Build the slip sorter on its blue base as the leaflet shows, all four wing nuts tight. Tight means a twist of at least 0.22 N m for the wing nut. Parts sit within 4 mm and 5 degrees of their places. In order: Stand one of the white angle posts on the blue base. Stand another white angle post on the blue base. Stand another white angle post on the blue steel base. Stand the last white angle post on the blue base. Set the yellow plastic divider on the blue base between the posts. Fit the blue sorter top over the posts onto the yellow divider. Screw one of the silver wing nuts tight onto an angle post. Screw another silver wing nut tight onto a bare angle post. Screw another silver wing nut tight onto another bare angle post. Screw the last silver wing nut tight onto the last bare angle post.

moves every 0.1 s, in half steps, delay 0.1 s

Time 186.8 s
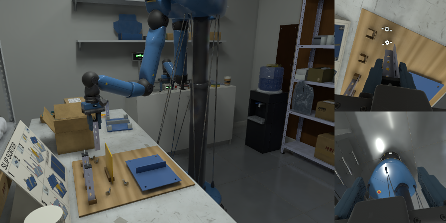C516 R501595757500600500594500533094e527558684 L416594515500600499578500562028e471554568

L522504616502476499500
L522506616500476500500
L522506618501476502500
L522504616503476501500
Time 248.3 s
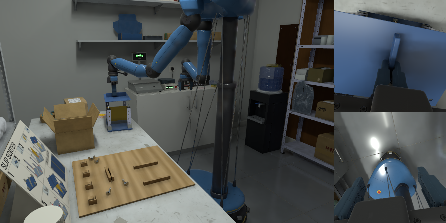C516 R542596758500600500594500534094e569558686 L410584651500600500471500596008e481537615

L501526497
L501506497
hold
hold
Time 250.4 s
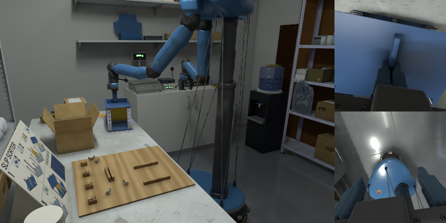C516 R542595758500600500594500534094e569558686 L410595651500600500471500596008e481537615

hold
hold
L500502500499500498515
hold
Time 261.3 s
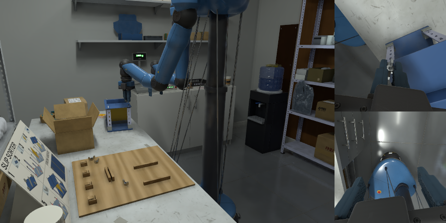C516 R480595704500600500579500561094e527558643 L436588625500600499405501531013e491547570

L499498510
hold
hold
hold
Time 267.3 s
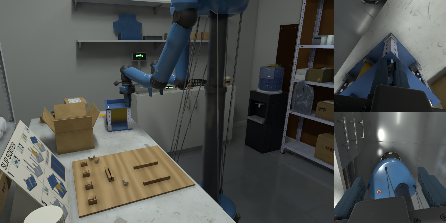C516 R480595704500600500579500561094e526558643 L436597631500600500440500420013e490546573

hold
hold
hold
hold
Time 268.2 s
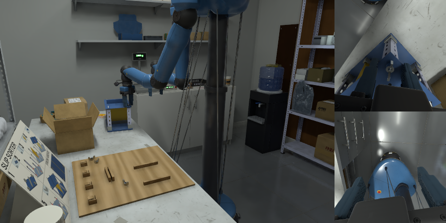C516 R480595704500600500579500561094e526558643 L436597631500600500443500418043e490546572

L502498498500410500500
L502498498500392500500
L502500498500384500500
L502500500500384500500
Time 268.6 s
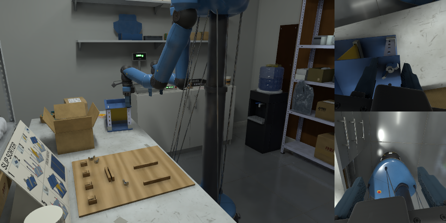C516 R480595704500600500579500561094e526558643 L436597630500600500512500401043e491546572

L500500500500384500500
L500500500500384500500
L502500498500382500500
L502500500500382500500
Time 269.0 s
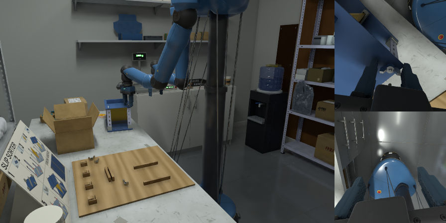C516 R480595704500600500579500561094e526558643 L437597630500600500585500447043e491546572

L500500500500384498500
L500498500500384498500
L500498500500382500500
L500500500500382500500
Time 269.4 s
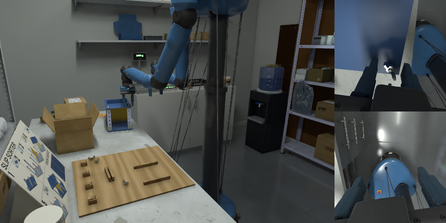C516 R480595704500600500579500561094e526558643 L437597630500600500594500533043e491546572

L500500500500384500500
L500498500500384500500
L500498500500384500500
L500500500500382500500
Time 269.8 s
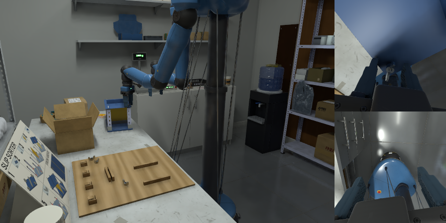C516 R480595704500600500579500561094e526558643 L437597630500600500533500594043e491546572

L500500500500382500500
L500500500500384500500
L502498500500384500500
L502498500500382500500
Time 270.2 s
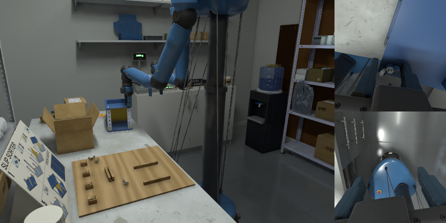C516 R480595704500600500579500561094e526558643 L437597630500600500447500585043e491546572

L500500500500382500500
L500500500500382500500
L500498500500384500500
L500498500500388500500
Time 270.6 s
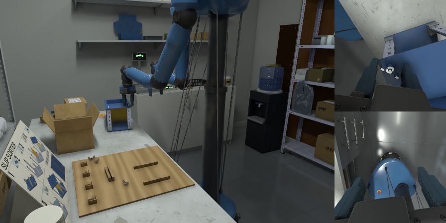C516 R480595704500600500579500561094e526558643 L437597630500600500401500511043e491546572

L500500500500402500500
L500500500500424502460
L500500500500458502460
L500500500500486500460
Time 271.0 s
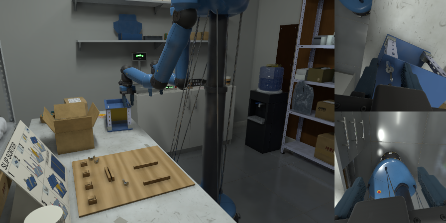C516 R480595704500600500579500561094e526558643 L437597630500600500415500448043e491546572

L500500498500498500463
L500498500500500500500
hold
hold
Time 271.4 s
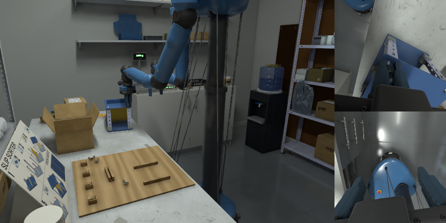C516 R480595704500600500579500561094e526558643 L437597630500600500416500445012e491546572

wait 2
L500500500500532500500
L500500500500564500500
L500500498500590500500
L500500498500608500500
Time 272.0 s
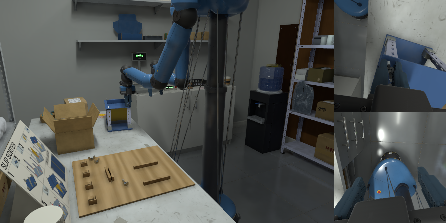C516 R480595704500600500579500561094e526558643 L437597630500600500406500467012e491546572

L500500500500616500500
L500500500500616500500
L500500500500616500500
L500500498500618500500
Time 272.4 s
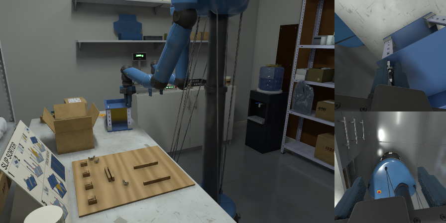C516 R480595704500600500579500561094e526558643 L437597630500600500413500549012e491546572

L500500498500618500500
L500500500500618500500
L500500500500618500500
L500500500500618500500
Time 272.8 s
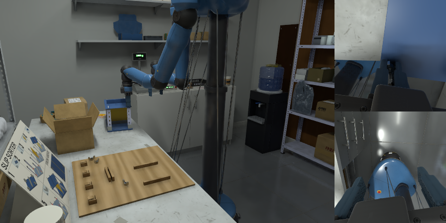C516 R480595704500600500579500561094e526558643 L437597630500600500485500599012e491546572

L500500498500616500500
L500500498500616500500
L500502500498618500500
L500502500498618500500
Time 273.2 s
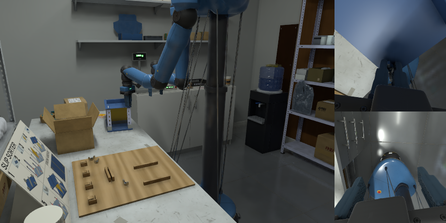C516 R480595704500600500579500561094e526558643 L437597630500600501567499574012e491546572

L500502498500616500500
L500502498500616500500
L500502500500618500500
L500502500500618500500
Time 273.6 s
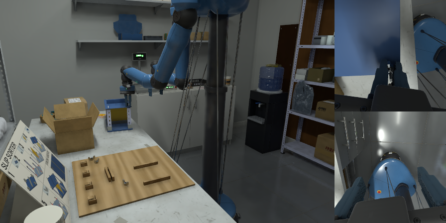C516 R480595704500600500579500561094e526558643 L437597630500600500600500494012e491546572

L500502498500618502500
L500502498500618502500
L500502500500618500500
L500502500500616500500
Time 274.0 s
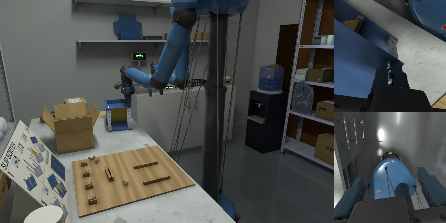C516 R480595704500600500579500561094e526558643 L437597630500600500557500418012e491546572

L500502500500616500500
L500502500500614500500
L500502498500598500500
L500502498500576500531
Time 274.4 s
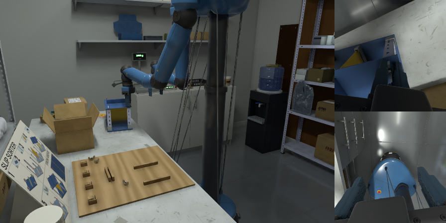C516 R480595704500600500579500561094e526558643 L437597630500600500473500404012e491546572

L500502500500544500500
hold
hold
hold
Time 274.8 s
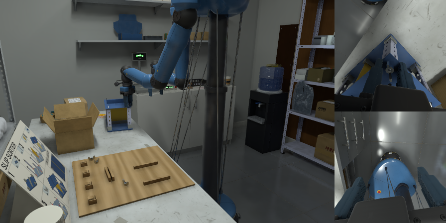C516 R480595704500600500579500561094e526558643 L437598630500600500440500420035e491546572

hold
hold
hold
L500500500500470500500
L500500498500436500500
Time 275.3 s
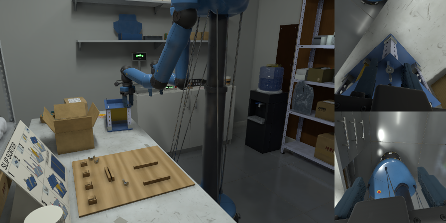C516 R480595704500600500579500561094e526558643 L437598630500600500443500418043e491546572

L500500498500410500500
L502498500500392500500
L502498500500384500500
L500500500500384500500
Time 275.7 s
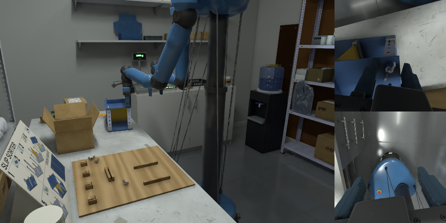C516 R480595704500600500579500561094e526558643 L437597630500600500512500401043e491546572

L500500500500384500500
L500498500500382500500
L500498500498382500500
L500500500498384500500
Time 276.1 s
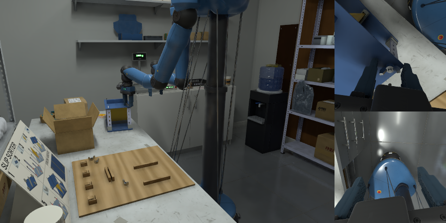C516 R480595704500600500579500561094e526558643 L437597630500600500585500447043e491546572

L500500500500384500500
L502500500500384500500
L500498500500382500500
L500498500500382500500
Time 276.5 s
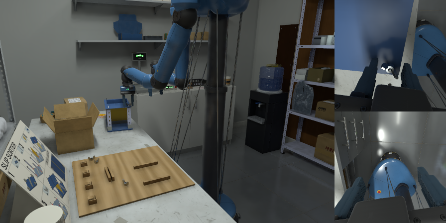C516 R480595704500600500579500561094e526558643 L437598630500600500594500533043e491546572

L500498500500384500500
L500500500500384500500
L500500500500382500500
L500498500500382500500
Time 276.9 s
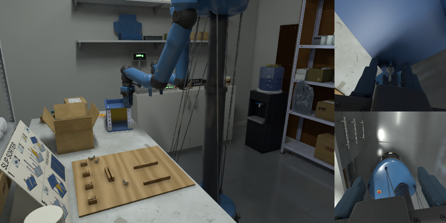C516 R480595704500600500579500561094e526558643 L437597630500600500533500594043e491546572

L500498500500384500500
L500498500500384500500
L500500500500382500500
L500500500500382502500
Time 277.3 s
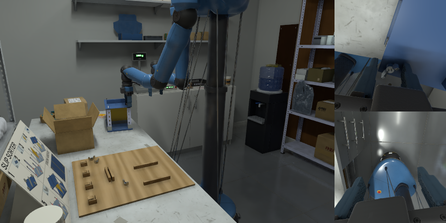C516 R480595704500600500579500561094e526558643 L437597630501600500447501585043e491546572

L500498500500384502500
L502498500500384500500
L502500500500382500500
L500500500500386500500
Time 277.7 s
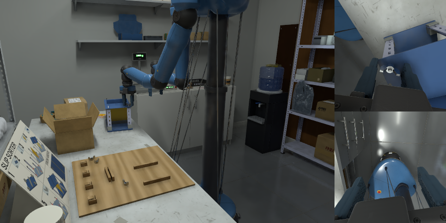C516 R480595704500600500579500561094e526558643 L437597630500600500401500511043e491546572

L500500500500404500500
L500498500500424500460
L500498500500456500460
L500500500500486500460
